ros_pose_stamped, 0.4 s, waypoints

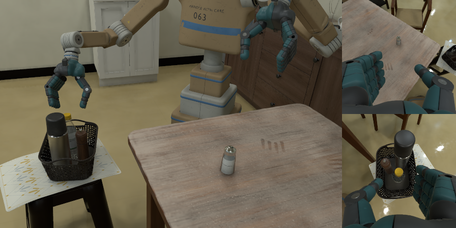R 699 -384 722, 51 25 -82, 48 -88 3, 91, tips 0 -60 180, 43 56 184, 14 56 184, -14 56 184, -43 56 184. L 595 358 1034, 65 -1 -76, -2 -100 0, 89, tips 0 59 180, 43 -56 184, 14 -56 184, -14 -56 184, -43 -56 184. Camera 1611 524 1369, -79 -37 -49, -45 89 4
right_pose: {position: {x: 0.6988, y: -0.3843, z: 0.7216}, orientation: {x: -0.924, y: -0.242, z: -0.290, w: 0.062}}
right_gripper: {position: 0.0908}
right_thumb: {thumb_x: 0.0000, thumb_y: -0.0601, thumb_z: 0.1802}
right_index: {index_x: 0.0427, index_y: 0.0565, index_z: 0.1838}
right_middle: {middle_x: 0.0142, middle_y: 0.0565, middle_z: 0.1838}
right_ring: {ring_x: -0.0142, ring_y: 0.0565, ring_z: 0.1838}
right_little: {little_x: -0.0427, little_y: 0.0565, little_z: 0.1838}
left_pose: {position: {x: 0.5955, y: 0.3582, z: 1.0336}, orientation: {x: 0.938, y: -0.007, z: 0.345, w: 0.002}}
left_gripper: {position: 0.0890}
left_thumb: {thumb_x: 0.0000, thumb_y: 0.0588, thumb_z: 0.1799}
left_index: {index_x: 0.0427, index_y: -0.0560, index_z: 0.1836}
left_middle: {middle_x: 0.0142, middle_y: -0.0560, middle_z: 0.1836}
left_ring: {ring_x: -0.0142, ring_y: -0.0560, ring_z: 0.1836}
left_little: {little_x: -0.0427, little_y: -0.0560, little_z: 0.1836}

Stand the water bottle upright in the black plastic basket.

right_pose: {position: {x: 0.6841, y: -0.3928, z: 0.7782}, orientation: {x: -0.923, y: -0.242, z: -0.291, w: 0.070}}
right_gripper: {position: 0.0912}
right_thumb: {thumb_x: 0.0000, thumb_y: -0.0609, thumb_z: 0.1801}
right_index: {index_x: 0.0427, index_y: 0.0569, index_z: 0.1839}
right_middle: {middle_x: 0.0142, middle_y: 0.0565, middle_z: 0.1833}
right_ring: {ring_x: -0.0142, ring_y: 0.0575, ring_z: 0.1833}
right_little: {little_x: -0.0427, little_y: 0.0568, little_z: 0.1839}
left_pose: {position: {x: 0.5958, y: 0.3584, z: 1.0335}, orientation: {x: 0.938, y: -0.007, z: 0.345, w: 0.002}}
left_gripper: {position: 0.0897}
left_thumb: {thumb_x: 0.0000, thumb_y: 0.0594, thumb_z: 0.1799}
left_index: {index_x: 0.0427, index_y: -0.0562, index_z: 0.1837}
left_middle: {middle_x: 0.0142, middle_y: -0.0562, middle_z: 0.1837}
left_ring: {ring_x: -0.0142, ring_y: -0.0565, ring_z: 0.1836}
left_little: {little_x: -0.0427, little_y: -0.0562, little_z: 0.1837}
